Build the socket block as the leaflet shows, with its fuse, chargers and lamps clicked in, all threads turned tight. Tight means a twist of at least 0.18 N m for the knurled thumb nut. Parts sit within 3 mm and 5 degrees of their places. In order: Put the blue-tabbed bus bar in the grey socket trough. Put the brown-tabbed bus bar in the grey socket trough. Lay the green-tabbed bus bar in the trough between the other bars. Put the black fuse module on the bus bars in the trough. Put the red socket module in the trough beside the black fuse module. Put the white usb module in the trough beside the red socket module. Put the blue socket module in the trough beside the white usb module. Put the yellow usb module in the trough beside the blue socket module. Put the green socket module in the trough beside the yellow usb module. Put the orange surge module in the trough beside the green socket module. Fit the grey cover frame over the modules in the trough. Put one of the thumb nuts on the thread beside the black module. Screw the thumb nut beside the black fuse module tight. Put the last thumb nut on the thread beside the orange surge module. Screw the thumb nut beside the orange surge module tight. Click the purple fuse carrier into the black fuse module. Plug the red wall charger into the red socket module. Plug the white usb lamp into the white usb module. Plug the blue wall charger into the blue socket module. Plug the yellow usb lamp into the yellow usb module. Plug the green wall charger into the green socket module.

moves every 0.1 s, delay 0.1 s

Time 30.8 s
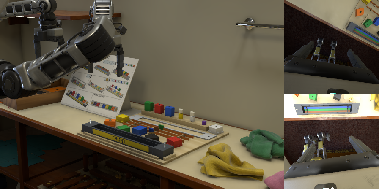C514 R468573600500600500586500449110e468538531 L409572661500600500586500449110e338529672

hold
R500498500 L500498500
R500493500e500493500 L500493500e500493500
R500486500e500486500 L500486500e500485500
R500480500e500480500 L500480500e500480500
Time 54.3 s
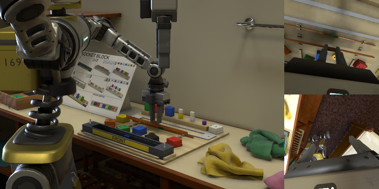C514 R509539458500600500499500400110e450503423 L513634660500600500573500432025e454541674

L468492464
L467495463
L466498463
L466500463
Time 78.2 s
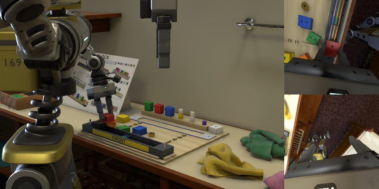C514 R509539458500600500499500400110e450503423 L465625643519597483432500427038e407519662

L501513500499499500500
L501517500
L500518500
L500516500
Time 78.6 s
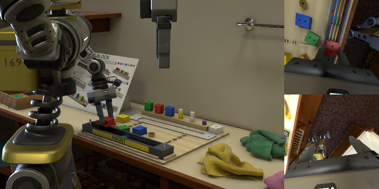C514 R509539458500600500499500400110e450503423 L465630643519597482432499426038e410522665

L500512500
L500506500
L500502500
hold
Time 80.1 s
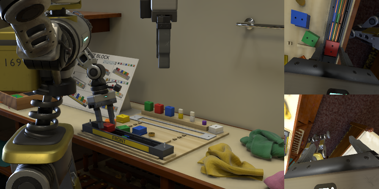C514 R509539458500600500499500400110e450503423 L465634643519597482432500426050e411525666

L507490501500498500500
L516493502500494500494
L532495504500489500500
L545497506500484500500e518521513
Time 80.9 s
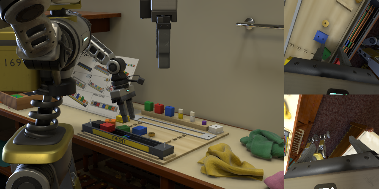C514 R509539458500600500499500400110e450503423 L490629646523597488457499410044e422533672

L554502508501480499500
L553503508501481500500
L553503508500481500500
L554503508500480500500
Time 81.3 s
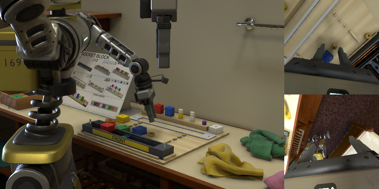C514 R509539458500600500499500400110e450503423 L517630650525597497488500401044e449539675

L553504508500480500500e551504494
L553504508500481500500
L553503509500481499500
L552505508500481500500
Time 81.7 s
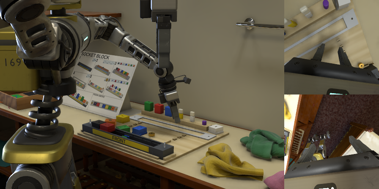C514 R509538458500600500499500400110e450503423 L537631653525597504515500401044e466541672

L552505508501481500500
L552504508501481500500
L551503508500481500500
L548503508500483499500
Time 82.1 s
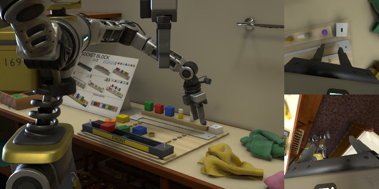C514 R509539458500600500499500400110e450503423 L560633656523597511542500409044e486545662

L535503506501487499500
L521503504501492500500
hold
L502501501
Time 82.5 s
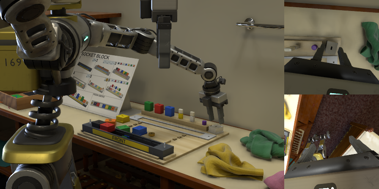C514 R509539458500600500499500400110e450503423 L577634658520597516560500420044e500551648

L500500501
hold
L500502500
L501512501e504504493
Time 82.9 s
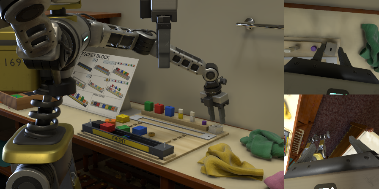C514 R509539458500600500499500400110e450503423 L577634658520597516560501420044e500551647

L501521501500500499500
L501519501
L500511500
L500504500
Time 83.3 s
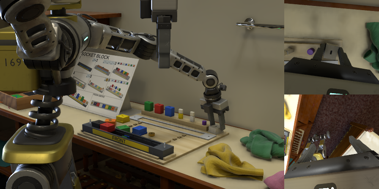C514 R509539458500600500499500400110e450503423 L577641658521597516560500420044e502555644

hold
hold
L500500500500500500489
hold
hold
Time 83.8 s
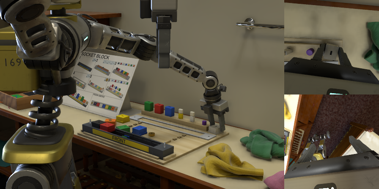C514 R509539458500600500499500400110e450503423 L577642658521596516560500420038e502556644

hold
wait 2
L500492500
L499483500
L493478498500503500500
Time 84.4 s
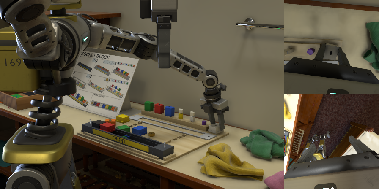C514 R509539458500600500499500400110e450503423 L577638658521596516560500420038e501553646

L484477496500507501500
L471479493500512501500
L458483490500517500500
L450487487499520500500e454481535
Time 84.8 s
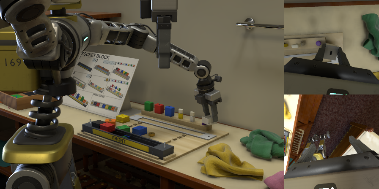C514 R509539458500600500499500400110e450503423 L568630656523596513549501413038e494546655

L447490485499521500500e454484529
L446492484500521501500
L446494485500522501500
L446496486500522501500
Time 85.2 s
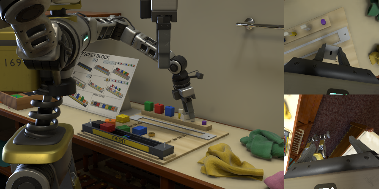C514 R509539458500600500499500400110e450503423 L545626650526596506519501402038e474540669

L446497486500522500500
L445498485500522500500
L445499485499522501500
L446500485499522501500
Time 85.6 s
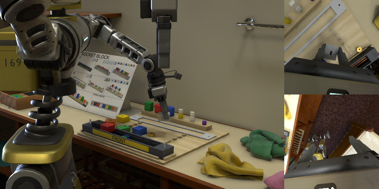C514 R509539458500600500499500400110e450503423 L521625644526596497486501401038e452539675

L446501486500522501500
L445501486500522500500
L446501486500521500500e453492491
L447501486500521500500e457490487
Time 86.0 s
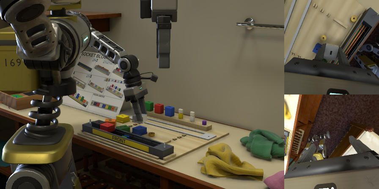C514 R509539458500600500499500400110e450503423 L497625638524596488455500411038e431536674

L450501487500520501500e462485487
L461501490500515501500e475485489
L476501494500510500500e485491492
L489501497
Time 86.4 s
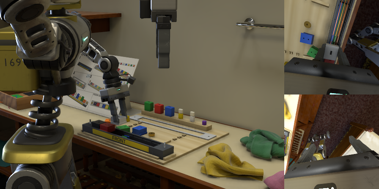C514 R509539458500600500499500400110e450503423 L478625633520597483434500425038e415531669

hold
hold
hold
L500506500
L500513500500500501500
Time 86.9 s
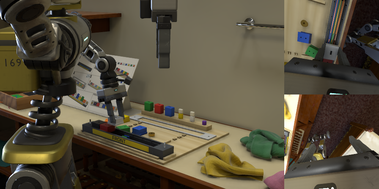C514 R509539458500600500499500400110e450503423 L476625633519597482432500427038e413530668

L500518500
L500519500
L499516500e516501507
L500511500
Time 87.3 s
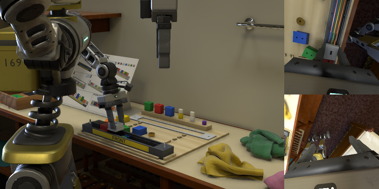C514 R509539458500600500499500400110e450503423 L476632633518597482432500427038e418532670

L500506500
L500502500
hold
hold
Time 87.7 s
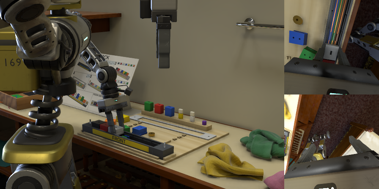C514 R509539458500600500499500400110e450503423 L476635633519597482432500427038e422532672

L500501500500500500512
hold
hold
hold
hold
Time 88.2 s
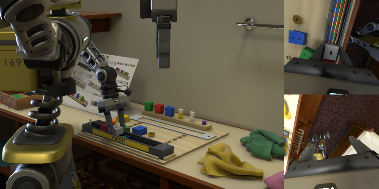C514 R509539458500600500499500400110e450503423 L476636633519597482432500427050e422533672

hold
L500495500
L500491500
L499489500
L500489500
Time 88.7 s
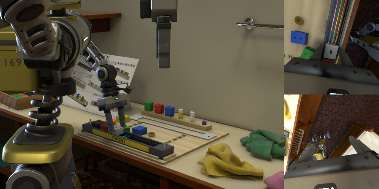C514 R509539458500600500499500400110e450503423 L476632633519597482432500427050e420531671

L502491502500496500500
L505493505501491501500
L509495510502482503500
L513497513502474504500
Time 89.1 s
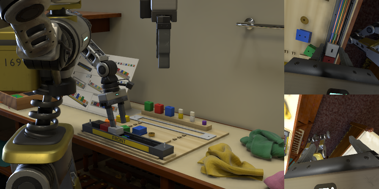C514 R509539458500600500499500400110e450503423 L478629635519597487444500417050e418531670

L515499515502470504500e506512503
L515500515502468505500e508513505
L514501515501468505500
L514503515501468505500
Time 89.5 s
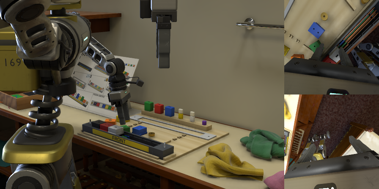C514 R509538458500600500499500400110e450503423 L484629641516599496481500402050e421535671

L514505515500468505500
L514506514499468505500
L514506514499469505500
L514507514498469505500
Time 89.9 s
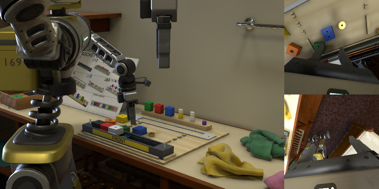C514 R509539458500600500499500400110e450503423 L490631647509600502529500404050e430538674

L514507513497469505500
L513506511497471504500
L510505508498479503500
L506504505499487502500
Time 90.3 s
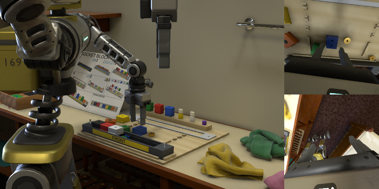C514 R509539458500600500499500400110e450503423 L496634652501600501567500426050e439538675

L502502503500494500500
hold
L500500500500500500500
hold
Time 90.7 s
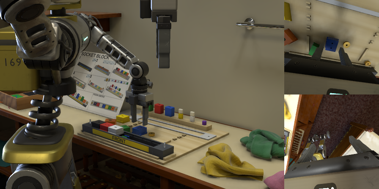C514 R509539458500600500499500400110e450503423 L497635653500600500573500432050e442539675

hold
L500513500
L500524500
L500520500
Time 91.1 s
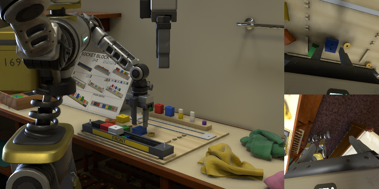C514 R509539458500600500499500400110e450503423 L497638653500600500573500432050e443539675

L500510500
L499504500
hold
hold
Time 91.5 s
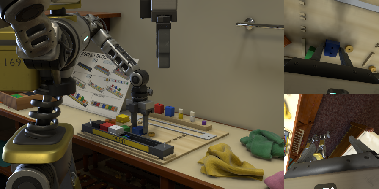C514 R509539458500600500499500400110e450503423 L497643653500600500573500432050e448540675

L500500500500500500483
hold
hold
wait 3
L500493500
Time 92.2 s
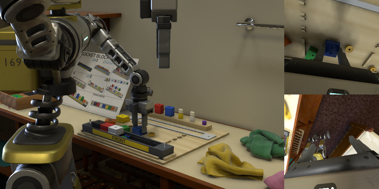C514 R509539458500600500499500400110e450503423 L497643653500600500573500432038e448540675

L500486500
L499482497500504500500
L497480494500510500500
L494480489500518500500
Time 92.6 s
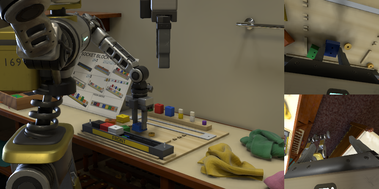C514 R509539458500600500499500400110e450503423 L497638653500600500571500430038e444539675

L492481485500526500500
L491483482500530500500
L491485481500531500500
L490488482500532501500
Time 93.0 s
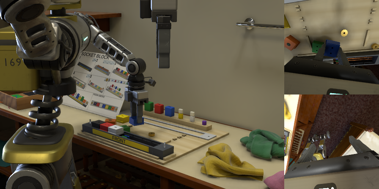C514 R509539458500600500499500400110e450503423 L493628646500600500537500407038e437537675

L490490482500532501500
L491493481500531500500
L490496481500531500500
L490499481499532500500
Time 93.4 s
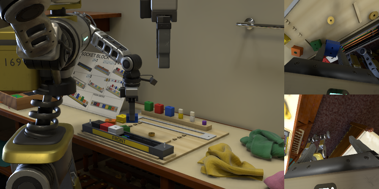C514 R509539458500600500499500400110e450503423 L489625639500600501496501400038e436537675

L491500481499532500500
L491501481500531500500
L491503483500528500500
L493503488500521500500
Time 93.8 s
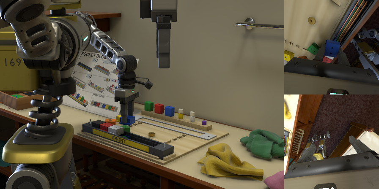C514 R509539458500600500499500400110e450503423 L484625630500600500445500416038e439537675

L496503492500513500500
L498502496500506501500
hold
hold
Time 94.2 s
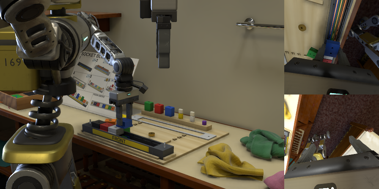C514 R509539458500600500499500400110e450503423 L483626627500600500432500427038e441537675

hold
L500506500
L501513500500500499500
L501517500
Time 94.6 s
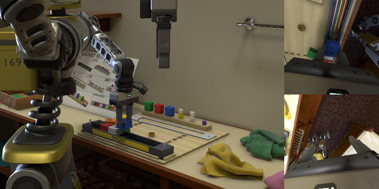C514 R509539458500600500499500400110e450503423 L483628627500600500432500427038e442537675

L500518500
L500516500
L499512500
L500506500
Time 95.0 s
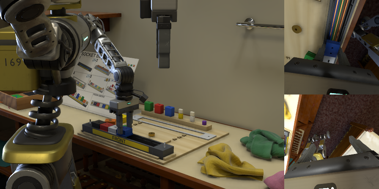C514 R509539458500600500499500400110e450503423 L483635627500600500432500427038e447539675

L500502500
hold
hold
L500500500500500500512
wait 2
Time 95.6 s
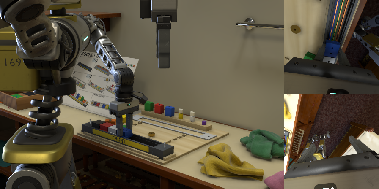C514 R509539458500600500499500400110e450503423 L483636627500600500432500427047e448540675

hold
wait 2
L500496500
L500492500
L500489500
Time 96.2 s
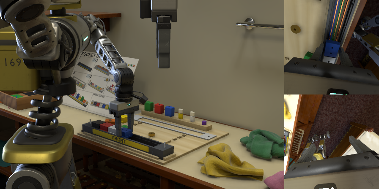C514 R509539458500600500499500400110e450503423 L483635627500600500432500427050e447540675

L500489502
L500490507
L499493517
L497496532e468493498
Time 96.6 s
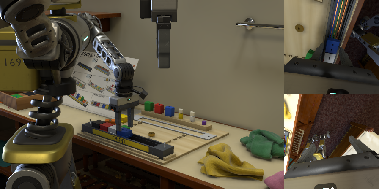C514 R509539458500600500499500400110e450503423 L483631628500600500432500427050e443538675

L496498546e461493495
L496499553
L495501556
L495504556
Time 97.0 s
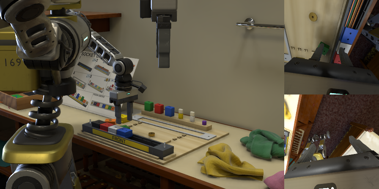C514 R509538458500600500499500400110e450503423 L482629646500600500432500427050e428534673

L496505556e490497497
L496506556e493502498
L495506555
L495506554
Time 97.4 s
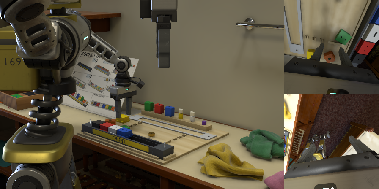C514 R509539458500600500499500400110e450503423 L480631671500600500432500427050e423533672

L496506551
L497506538501500501500
L498504523
L499502510
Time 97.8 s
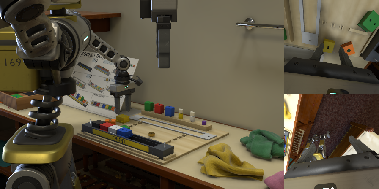C514 R509538458500600500499500400110e450503423 L479634692500600500432500427050e426534673

hold
hold
L500513500
L500524500
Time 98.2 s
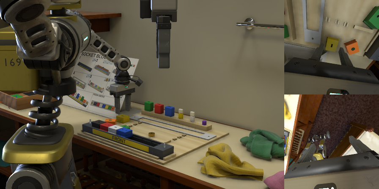C514 R509539458500600500499500400110e450503423 L479635694500600500432500427050e428534673

L500520500
L500510500500500499500
L499504500
L500501500500500500500
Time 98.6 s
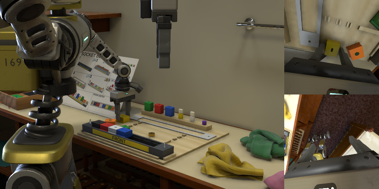C514 R509539458500600500499500400110e450503423 L478642694500600500432500427050e432536674

hold
L500500500500500500483
L500500500
hold
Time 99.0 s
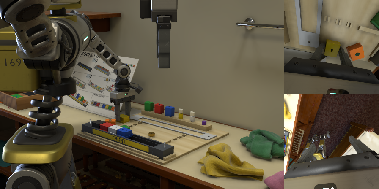C514 R509539458500600500499500400110e450503423 L478643694500600500432500427039e433536674

hold
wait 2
L500491500
L500481499
L501475493e481497496
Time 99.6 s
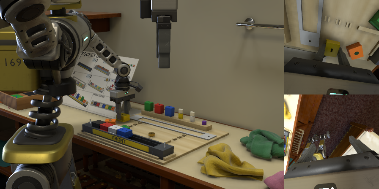C514 R509539458500600500499500400110e450503423 L479640694500600500432500427038e432535674

L503474484e481498495
L506477469
L508481456
L510486450
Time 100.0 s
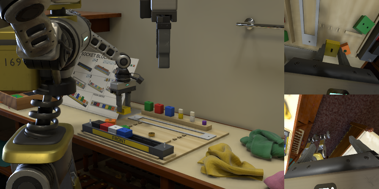C514 R509539458500600500499500400110e450503423 L481629681500600500432501427038e422532671

L510490448
L510493447e506502502
L510494447e511507503
L510496447
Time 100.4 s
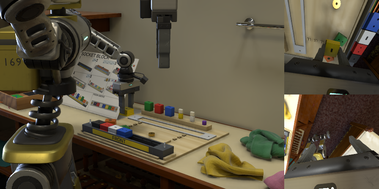C514 R509538458500600500499500400110e450503423 L484625661500600501432501427038e423532672

L510498447
L510500447
L510501447
L509502449
